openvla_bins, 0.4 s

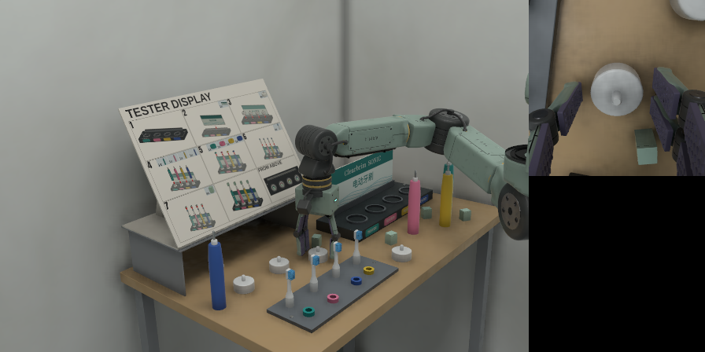R 121 162 1286, 5 95 32, -89 -11 45, 60. Base. Camera 1442, -4 -95 -31

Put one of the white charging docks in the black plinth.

128 129 129 127 128 128 127 128 128 128
